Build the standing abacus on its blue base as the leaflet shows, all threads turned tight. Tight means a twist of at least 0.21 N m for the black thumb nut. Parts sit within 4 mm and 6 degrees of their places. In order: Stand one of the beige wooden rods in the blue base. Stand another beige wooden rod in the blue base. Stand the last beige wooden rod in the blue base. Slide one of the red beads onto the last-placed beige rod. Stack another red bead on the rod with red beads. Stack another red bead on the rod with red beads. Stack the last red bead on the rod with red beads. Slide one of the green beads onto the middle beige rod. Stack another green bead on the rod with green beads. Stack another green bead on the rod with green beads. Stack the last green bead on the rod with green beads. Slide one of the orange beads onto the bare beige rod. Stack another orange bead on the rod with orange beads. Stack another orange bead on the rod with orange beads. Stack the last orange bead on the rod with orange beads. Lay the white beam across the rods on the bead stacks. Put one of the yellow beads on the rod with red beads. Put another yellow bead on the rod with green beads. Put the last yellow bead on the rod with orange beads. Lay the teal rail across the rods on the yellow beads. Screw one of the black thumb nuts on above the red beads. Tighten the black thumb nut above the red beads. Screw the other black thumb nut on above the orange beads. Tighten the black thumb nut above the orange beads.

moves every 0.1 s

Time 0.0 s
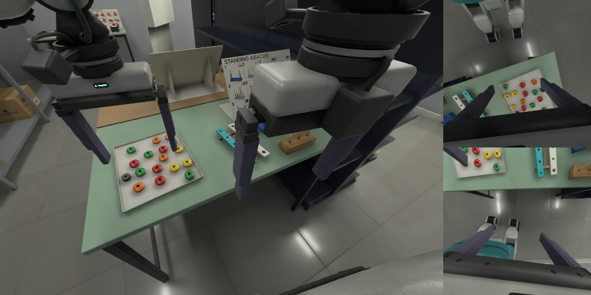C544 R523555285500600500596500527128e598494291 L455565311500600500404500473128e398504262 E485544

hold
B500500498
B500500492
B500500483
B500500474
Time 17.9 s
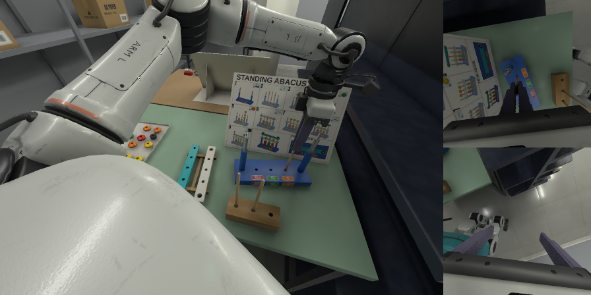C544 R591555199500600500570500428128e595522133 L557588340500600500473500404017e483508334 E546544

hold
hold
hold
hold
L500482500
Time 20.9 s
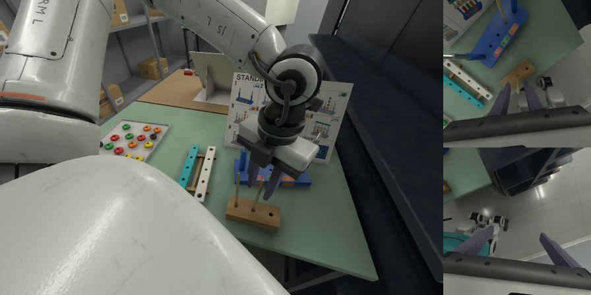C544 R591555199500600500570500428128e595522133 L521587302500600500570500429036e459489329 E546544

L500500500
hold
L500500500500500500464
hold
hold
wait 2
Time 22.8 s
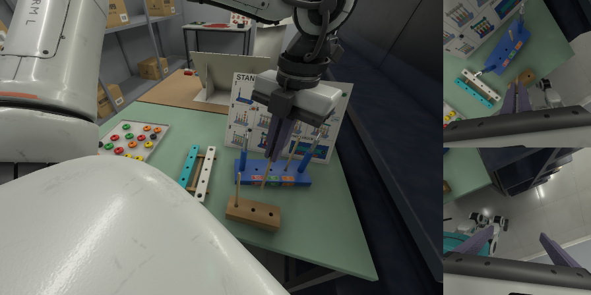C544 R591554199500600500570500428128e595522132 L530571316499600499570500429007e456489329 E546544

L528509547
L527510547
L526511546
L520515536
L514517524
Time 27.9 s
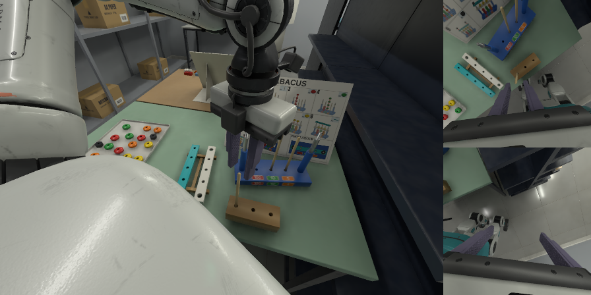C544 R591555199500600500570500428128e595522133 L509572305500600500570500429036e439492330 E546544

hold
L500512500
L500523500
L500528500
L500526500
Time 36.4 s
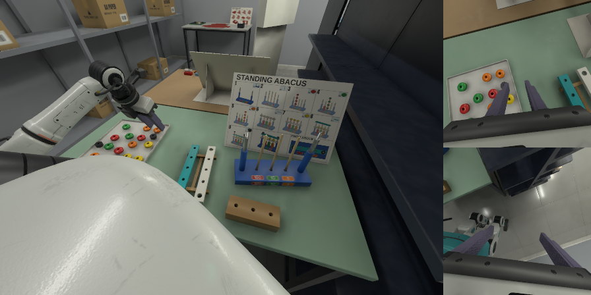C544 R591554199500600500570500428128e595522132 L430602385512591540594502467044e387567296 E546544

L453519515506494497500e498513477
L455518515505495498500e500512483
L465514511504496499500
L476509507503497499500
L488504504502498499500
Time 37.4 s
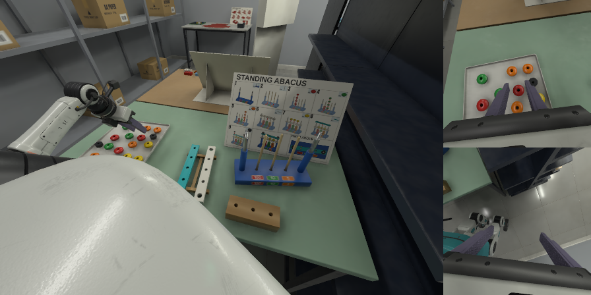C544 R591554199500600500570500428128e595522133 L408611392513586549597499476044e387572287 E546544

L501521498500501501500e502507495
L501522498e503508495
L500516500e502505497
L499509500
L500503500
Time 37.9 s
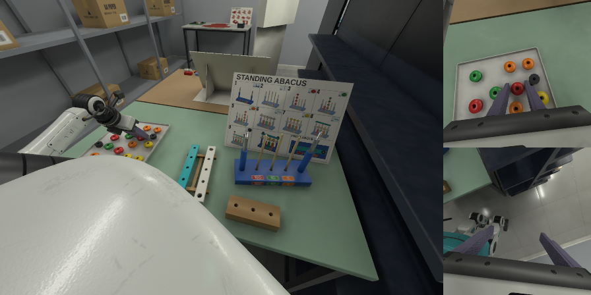C544 R591554199500600500570500428128e595521133 L408620391512587549597500475041e388575285 E546544

hold
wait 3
L500500500500500500460
hold
hold
hold
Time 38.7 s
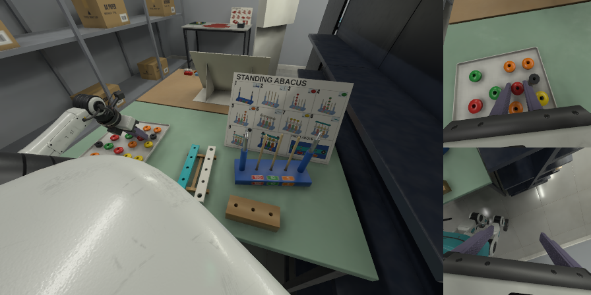C544 R591554199500600500570500428128e595521133 L408620391512587549597500475033e388575285 E546544

hold
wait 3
L506483498
L514467495e498493505
L528466491e499494506
L541475487e500496507
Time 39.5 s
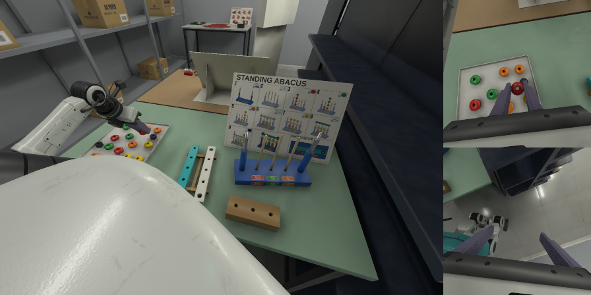C544 R591555199500600500570500428128e595522133 L417609388512586549597501475033e387573287 E546544

L547481485e500496509
L548483485e501496512
L549484484e502494516
L549484484e503491521
L549484484e505488526
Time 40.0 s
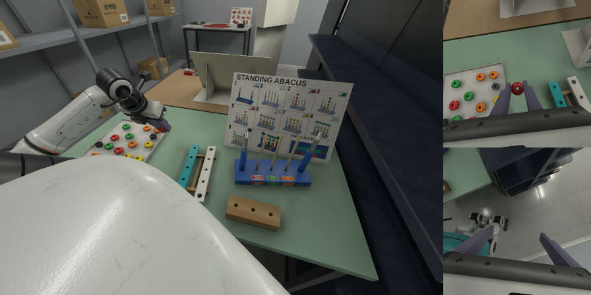C544 R591554199500600500570500428128e595521133 L444599379512586549597501475033e388570295 E546544

L549484484e506485529
L549485484e508480533
L548484485500500499500e509468536
L548483485e510454538
L549485483499500499500e518451540
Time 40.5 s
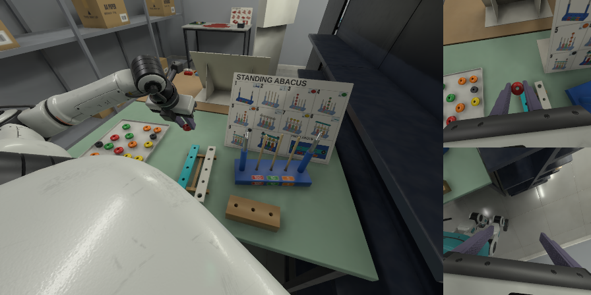C544 R591554199500600500570500428128e595521132 L468591371511586549597501476033e392553314 E546544

L550485483
L549484484
L549484484
L549484484
L549484484
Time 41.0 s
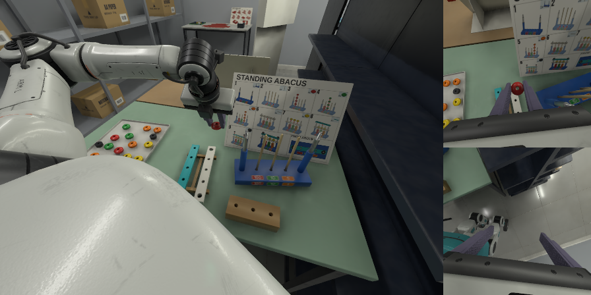C544 R591555199500600500570500428128e595521133 L498582362511587549597501476033e412527333 E546544

L549484484
L549484484e551464511
L549484484e551467506
L548484484e550472502
L545486484e547478499
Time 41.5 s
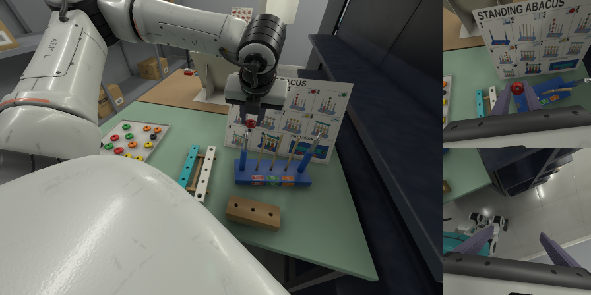C544 R591554199500600500570500428128e595521133 L524573353511587549597501476033e442507339 E546544

L535489488
L522492492
L510496497
hold
hold
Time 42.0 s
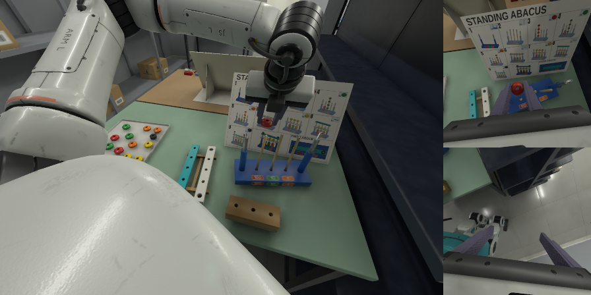C544 R591555199500600500570500428128e595522132 L533570350512587549597500476033e453503338 E546544

L500500500
L500500498
L499502487
L498504477
L498507482
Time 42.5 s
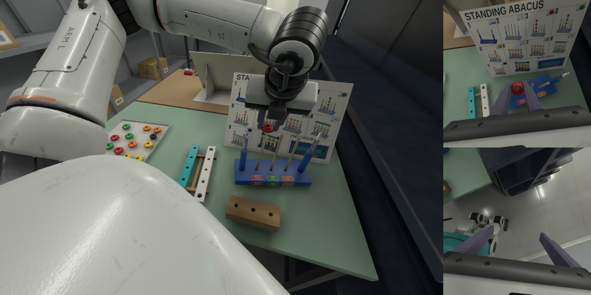C544 R591555199500600500570500428128e595522133 L532571344512586549597500476033e454502338 E546544

L499510492
L499514498
L499518500
L498529500e503509504
L497540500e506512505
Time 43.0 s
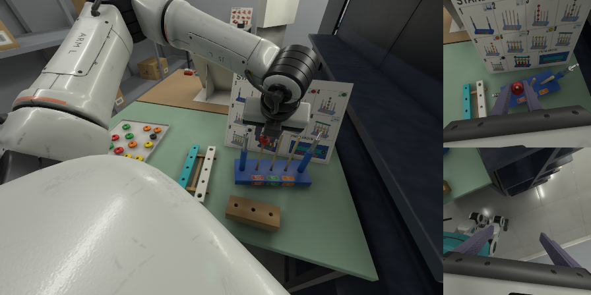C544 R591554199500600500570500428128e595521133 L531583343511587549597501476033e457505339 E546544

L497547500
L499549500
L500550500
L500547500e512522506
L499537500e511516503
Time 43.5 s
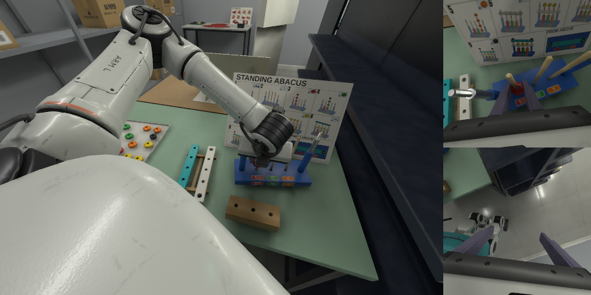C544 R591554199500600500570500428128e595522132 L530609343511587549597501476033e463517342 E546544

L500525499500500499510
L500512499499500499508
hold
L500500501500500500500
hold
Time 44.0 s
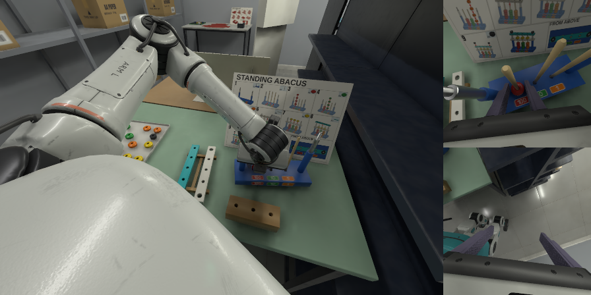C544 R591555199500600500570500428128e595522132 L531614343512587548597500476042e465520343 E546544

L500500500
hold
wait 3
L500480500
L500460500
L500449500e485474494
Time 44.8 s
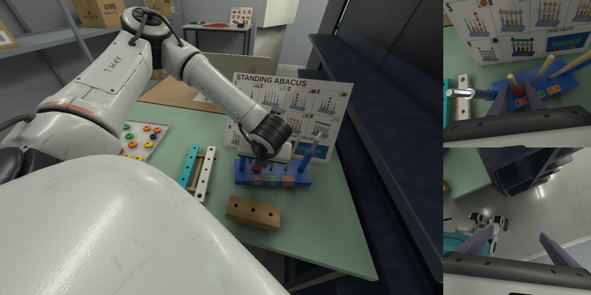C544 R591555199500600500570500428128e595522132 L531608343512587549597500476041e462516342 E546544

L499447500e485473492
L500445500e485475492
L499446501e485479492
L495448505e483482492
L489453511500500501504
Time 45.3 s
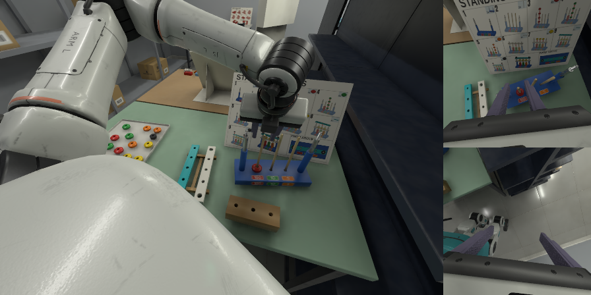C544 R591555199500600500570500428128e595522133 L530579343512587548597500476041e453504338 E546544

L477468522
L465485532
L459497535
L456503533501499500500e450525496
L453508527e450529492
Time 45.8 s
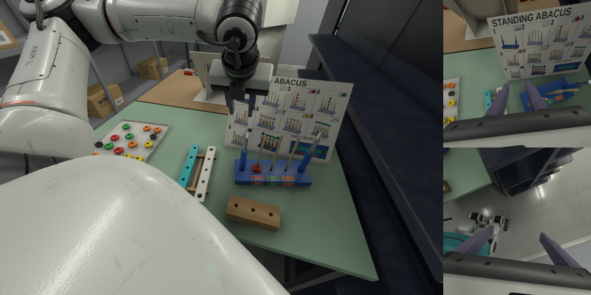C544 R591555199500600500570500428128e595522132 L511568359512587548597500476045e429511337 E546544

L451511521
L449514515
L449516510
L449518506
L449519503
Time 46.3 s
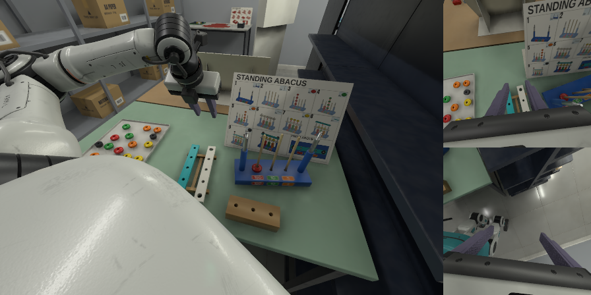C544 R591554199500600500570500428128e595522132 L484575366513587548597499476045e402536327 E546544

L448520502
L448520503e475554458
L448520503e481550455
L448520502e485542452
L448520502e489534452
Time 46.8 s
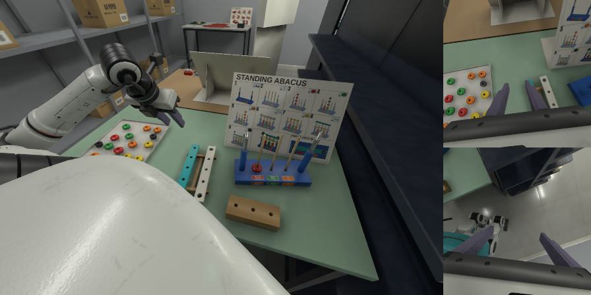C544 R591554199500600500570500428128e595522132 L458585368513587548597499476045e389564303 E546544

L449520502e493527454
L448520503e495521456
L448519502e497516459
L448519502e500513464
L449520502e501509469
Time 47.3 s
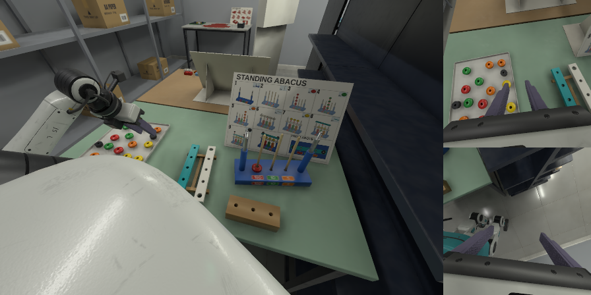C544 R591554199500600500570500428128e595521133 L430596369513587548597499476045e387576279 E546544

L449520503e501506474
L449519502e501504479
L450519502e494490479
L452519502e485472479
L462514502e486471485
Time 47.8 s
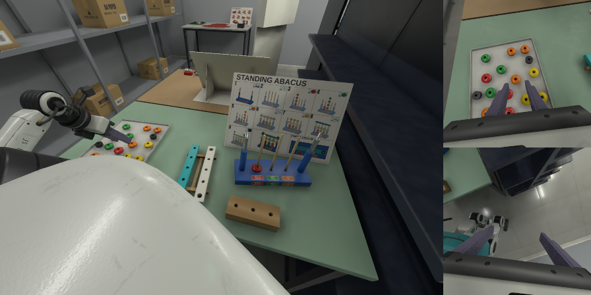C544 R591554199500600500570500428128e595522132 L402607370513587548597499476045e384572266 E546544

L474509501e492482492
L487504501
hold
hold
hold
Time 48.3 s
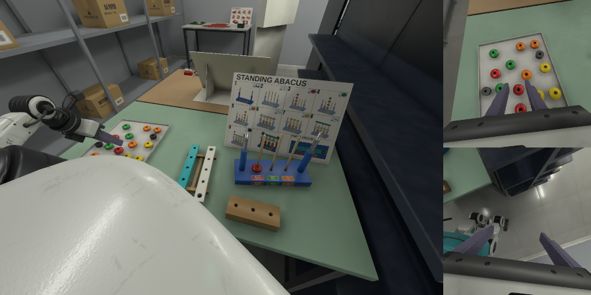C544 R591554199500600500570500428128e595522132 L392610371513586549597499476045e382567264 E546544

hold
hold
L501500500
hold
L501501500
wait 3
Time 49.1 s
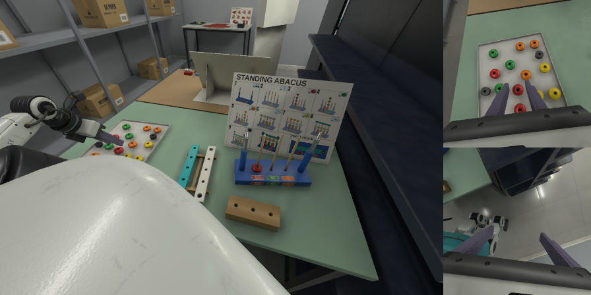C544 R591554199500600500570500428128e595522132 L392611371512586549597500476045e382568264 E546544

L500511500e497491497
L500522500500501501500e496489496
L499522500e497493497
L499517500e499497498
L500509500e500499499
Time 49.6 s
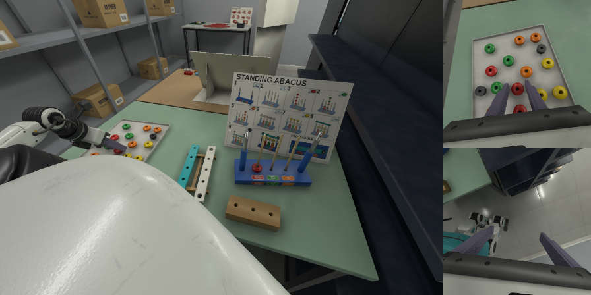C544 R591554199500600500570500428128e595521132 L392619371512587549597500475045e381564263 E546544

hold
hold
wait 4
L499499500
hold
L500500500
